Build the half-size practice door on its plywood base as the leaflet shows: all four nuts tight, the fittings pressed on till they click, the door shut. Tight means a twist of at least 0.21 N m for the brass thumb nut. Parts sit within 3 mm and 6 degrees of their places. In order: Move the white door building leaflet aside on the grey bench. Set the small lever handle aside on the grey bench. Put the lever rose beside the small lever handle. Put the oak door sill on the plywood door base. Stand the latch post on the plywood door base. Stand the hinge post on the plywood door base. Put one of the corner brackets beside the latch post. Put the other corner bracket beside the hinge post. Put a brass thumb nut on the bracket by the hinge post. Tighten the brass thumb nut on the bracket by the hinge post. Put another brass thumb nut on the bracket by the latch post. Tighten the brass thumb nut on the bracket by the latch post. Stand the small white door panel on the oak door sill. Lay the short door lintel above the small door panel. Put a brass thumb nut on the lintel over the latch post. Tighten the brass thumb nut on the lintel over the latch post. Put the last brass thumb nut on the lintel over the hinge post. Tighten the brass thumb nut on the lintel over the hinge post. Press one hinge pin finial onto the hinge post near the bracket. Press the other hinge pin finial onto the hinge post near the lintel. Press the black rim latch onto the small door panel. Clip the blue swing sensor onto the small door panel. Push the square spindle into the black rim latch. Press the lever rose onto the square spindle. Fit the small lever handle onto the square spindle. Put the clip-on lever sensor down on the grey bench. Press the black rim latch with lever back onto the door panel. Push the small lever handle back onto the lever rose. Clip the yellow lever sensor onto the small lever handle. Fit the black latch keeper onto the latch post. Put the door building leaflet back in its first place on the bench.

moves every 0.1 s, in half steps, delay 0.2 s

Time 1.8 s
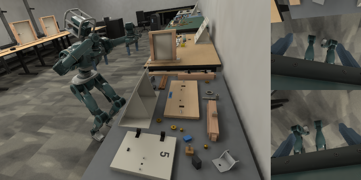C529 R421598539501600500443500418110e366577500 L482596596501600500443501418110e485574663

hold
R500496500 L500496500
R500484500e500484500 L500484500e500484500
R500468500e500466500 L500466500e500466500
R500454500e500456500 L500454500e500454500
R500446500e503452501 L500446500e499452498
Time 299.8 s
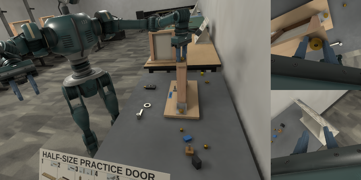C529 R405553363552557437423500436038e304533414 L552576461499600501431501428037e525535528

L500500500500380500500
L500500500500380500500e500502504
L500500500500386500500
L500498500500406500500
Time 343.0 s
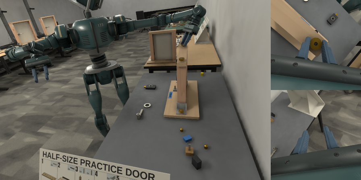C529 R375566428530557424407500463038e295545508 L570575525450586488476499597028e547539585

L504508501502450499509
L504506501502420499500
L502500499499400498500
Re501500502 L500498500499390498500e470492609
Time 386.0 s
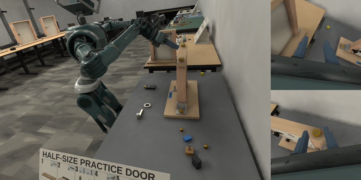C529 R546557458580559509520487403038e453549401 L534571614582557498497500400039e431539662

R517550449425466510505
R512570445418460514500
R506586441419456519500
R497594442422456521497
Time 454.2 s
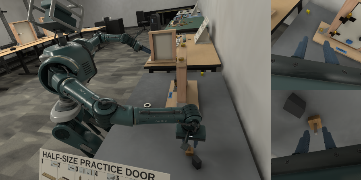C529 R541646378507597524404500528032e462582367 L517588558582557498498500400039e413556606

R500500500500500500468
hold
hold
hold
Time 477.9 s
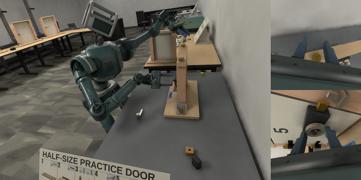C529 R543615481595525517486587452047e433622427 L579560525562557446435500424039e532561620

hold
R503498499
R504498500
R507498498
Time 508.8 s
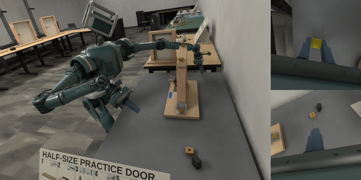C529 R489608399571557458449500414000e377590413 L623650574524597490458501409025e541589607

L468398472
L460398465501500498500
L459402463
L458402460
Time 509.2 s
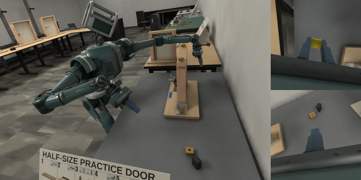C529 R489608399571557458449500414000e377591413 L618629569525596490458501409025e540581611

L459402456
L462402455500502500500
L463404458e506460479
L466412461500500500500
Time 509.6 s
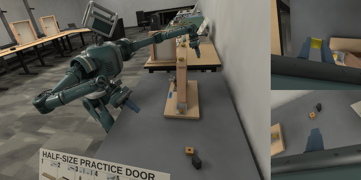C529 R489608399571557458449500414000e377591413 L609608561526596490458502409025e539575612

L471422465
L478444474
L485464483
L493482491
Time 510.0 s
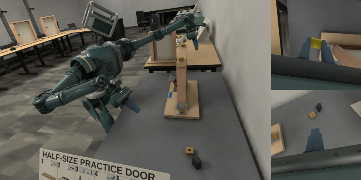C529 R489608399571557458449500414000e377591413 L603590553526596490457502410025e540568608

hold
hold
hold
B499498503
B497494511
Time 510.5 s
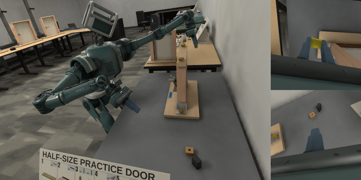C529 R489608399571557458449500414000e377591413 L601587551526596490457502410025e540566606

B495489523
B493483536
B490477547
B488473557
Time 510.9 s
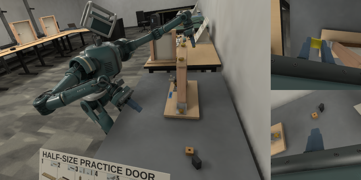C529 R493608400572557462453500412000e379591410 L597587558526596491462502408025e536566608

B487469564
B486466570
B485464574
B485463576
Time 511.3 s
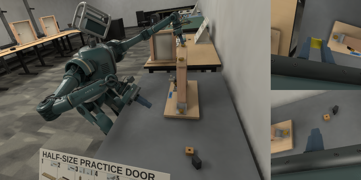C529 R505608407578557475469500405000e391591397 L580587580527596496479502402025e513566619

B485463576
B486465573
B487467568
B488470561
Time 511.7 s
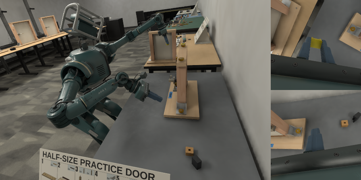C529 R519608419582557493492500400000e409591383 L553587604528596502501502400025e478566626

B489475553
B491480543
B493485531
B496491519
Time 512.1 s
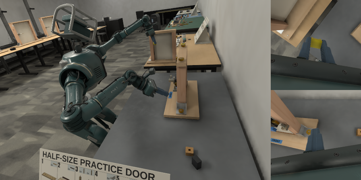C529 R527608429582557508509500400000e427591375 L528587618527596507519502402025e450566627

hold
hold
hold
hold
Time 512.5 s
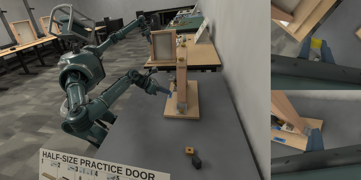C529 R530608433581557512514500401000e434591373 L521587621527596508524502403025e440566626

L500500496500502500500
L501504481500510496500
L501510462499518491500
L501516437499530487500
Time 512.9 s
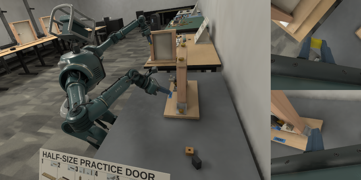C529 R530608433581557512514500401000e434591373 L522587621527596508522502402025e440566626

L502520416500544479500
L503524397501552474500
L502526388504554470500
L502528383507554468500e484514509
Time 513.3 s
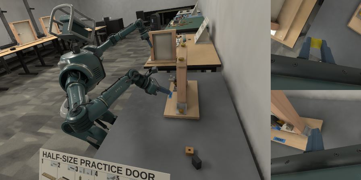C529 R530608433581557512514500401000e434591373 L522591606540592500496501400025e437570628

L502526383509554467500
L501524382511552463500
L502526383514550460500
L502526383515548459500
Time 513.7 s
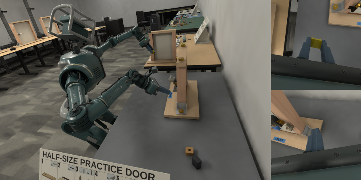C529 R529608433581557512514500401000e434591373 L523597581557581486459513410025e433574631

L502524383518546459500
L502524383521544456500e536518482
L500524384520540454500e541520479
L497524384521538453500
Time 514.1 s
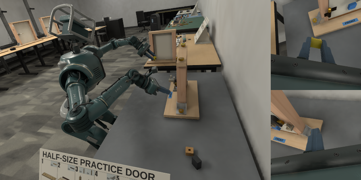C529 R530608433581557512514500401000e434591373 L524602556572564473439540432025e437578629

L498524385523534452500
L500524384527530450500
L498522385526528448500
L497520386527526447500e559554431
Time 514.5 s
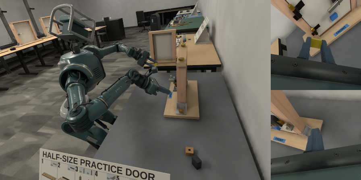C529 R530608433581557512514500401000e434591373 L524607531582542461443571458025e448585623

L498520388528522445500e555554424
L499522387528516445500e553554416
L500522392526514446500e544552412
L510516409522510455500
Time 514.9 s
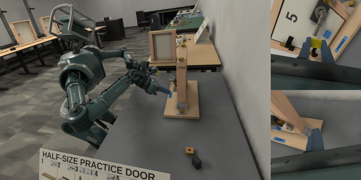C529 R530608433581557512514500401000e434591373 L523612506586518452471594484025e461596608

L524510433516506468500
L533506460509502483500
L533502481
L520500495
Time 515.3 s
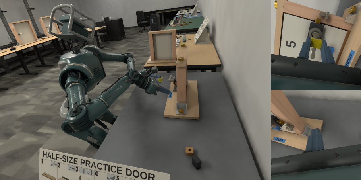C529 R530608433581557512514500401000e434591373 L526615488585501447499600500025e468605591

L507500500
hold
hold
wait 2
L501498502
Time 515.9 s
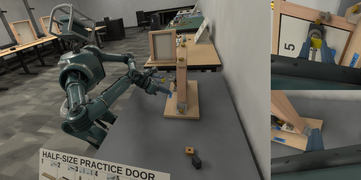C529 R530608433581557512514500401000e434591373 L530616486585500447500600500025e470605588

hold
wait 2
L513504511491500501500
L525506523485498502500
L528506521488498503500
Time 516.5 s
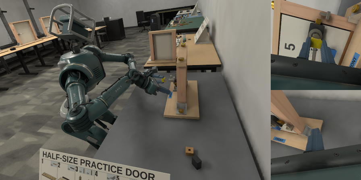C529 R530608433581557512514500401000e434591373 L530615487585500448500600500025e470605588

L524502514492498502500e498504501
L515502505496498500500e502500499
hold
L500500500
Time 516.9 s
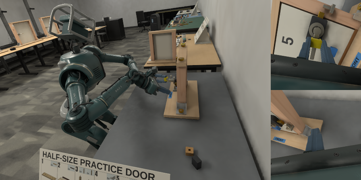C529 R530608433581557512514500401000e434591373 L535616490586497449498600491025e468608590

hold
hold
L504500500
L510500497
L511498496
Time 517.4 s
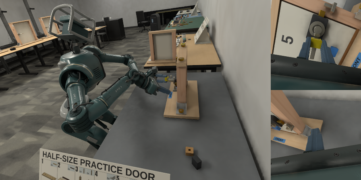C529 R530608433581557512514500401000e434591373 L536616490586496449499600491025e468608590

L510498497
L506500499
hold
hold
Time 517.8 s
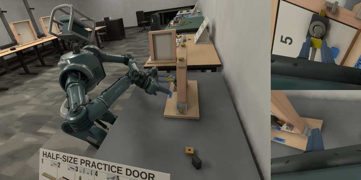C529 R530608433581557512514500401000e434591373 L538616490586497449499600491025e469608589

hold
L500498500503500498500
L500498500508500498500
L500496500508500498500
L500496500508500498500
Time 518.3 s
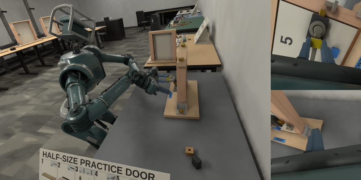C529 R530608433581557512514500401000e434591373 L538616490586497449499600493025e469608588

L500494500510500497500
L500494500509500495500
hold
hold
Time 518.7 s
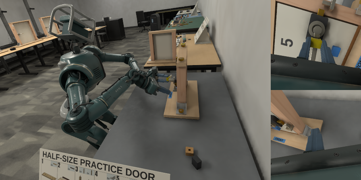C529 R530608433581557512514500401000e434591373 L538616490586500449500600499025e470605589

L500494500
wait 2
L500496500495500499500
R499498503502502499514 L500498500489500502500
R499488514508508498500 L500508500487500505500
R497474527517516493525 L497506499488500503500
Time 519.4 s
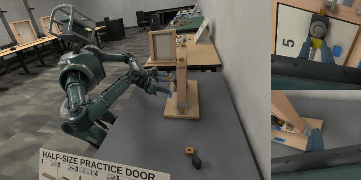C529 R530608433581557512514500401000e434591373 L538615490586498449501600499025e470605589

R497462546530528487500 L486504504492500502500
R497456562539536484517 L475500512
R496460576546538483500 L480498533e488490535
R493470585548538479500 L492494553
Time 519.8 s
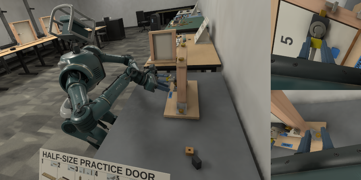C529 R529603438585552509502512401028e438594376 L537616490586496449499600491025e468608589

R492482590551536477500 L505488573
R491492593553534476500e576564595 L516482588
R490500591552530474500e561564601 L524478597
R491510584553528472500e542568600 L523480595
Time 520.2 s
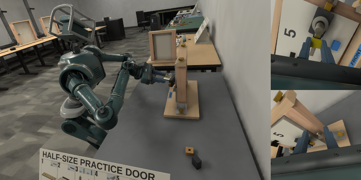C529 R528596456593537500481548414038e456605390 L534616499585498448497600491025e464606599

R491526572555526471500e518572591 L517484585499500498500
R492542562555524471500e497574578 L515486574
R495560551555520471500e476576562 L511492556
R497570543554518469500e466570550 L509494539
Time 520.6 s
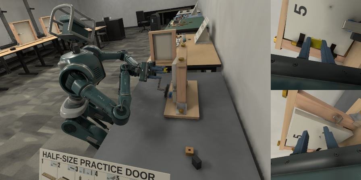C529 R526599474598520491478581446038e465620411 L538611519586496449499600490025e455602612

R510562529546514471500 L505498520
R521544516534508478500
R529526502518504487500
R531510494
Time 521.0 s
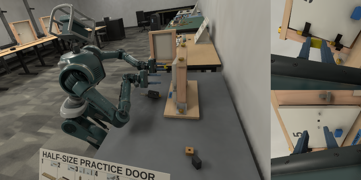C529 R526612483598504482493598483038e460634423 L540610528586496449499600490025e451600617

R520502495
hold
hold
hold
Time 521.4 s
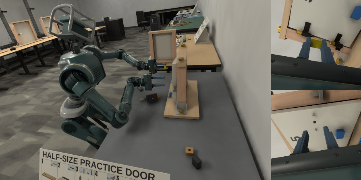C529 R532615483598500481498600491038e458636424 L540610528586496449499600490025e451600617

E496500
E479502
E451505
E418509
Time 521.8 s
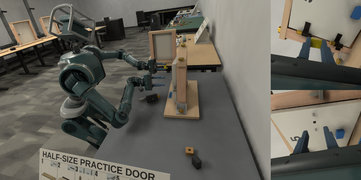C529 R532615483598500481498600491038e458636424 L540610528586496449499600490025e451600617

E388512
E365515
E350516
E344517
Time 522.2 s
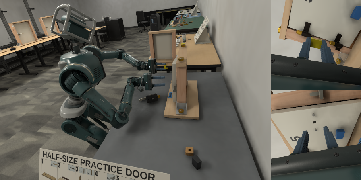C529 R532615483598500481498600491038e458636423 L540610528586496449499600490025e451600617

E349516
E365514
E390511
E422508
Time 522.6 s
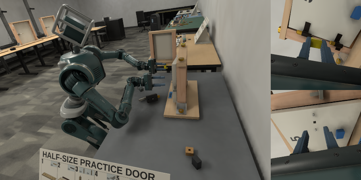C529 R532615483598500481498600491038e458636423 L540610528586496449499600490025e451600617

E456505
hold
hold
hold
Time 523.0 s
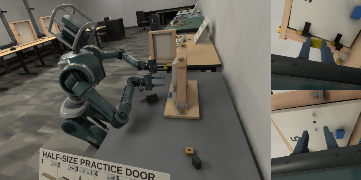C529 R532615483598500481498600491038e458636423 L540610528586496449499600490025e451600617

hold
hold
hold
R515500493 L484504501499502515500
R530500488 L463512504497504530500
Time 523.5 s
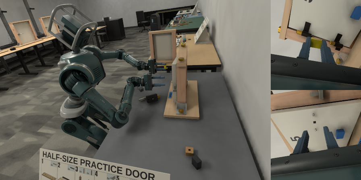C529 R532615483598500481498600491038e458636423 L540610528586496449499600490025e451600617

R539498483 L445518506497504547500
R542498482e497502497 L431524508496502558500
R537500485e496504499 L423524511498498564500
R525502492 L422526513499496566500
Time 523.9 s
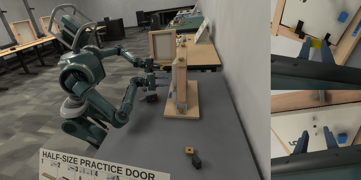C529 R538615480598500481498600491038e459634422 L531613529583517447473595488025e449592621

R517500494 L427530514499492566500
R514500497 L435534515501488565500e493418492
R512500498 L453540516503486565500e504420480
R510500499 L468544519504484564500e514434472
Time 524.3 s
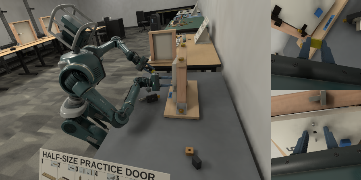C529 R543615478598500481498600491038e459635423 L515619532569552450433572483025e444573624

R513500500 L489552523508480561500e528452463
R513500500 L504560524510476560500e542474456
L515566525513474559500
L521566525515474556500
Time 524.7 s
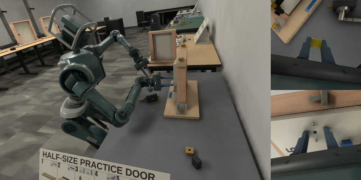C529 R546615478598500481498600491038e460634423 L510629537544580460410536474025e447559619

L519564519513478546500
L513564515509482535500
L508562510506490519500
L504554505e520522483
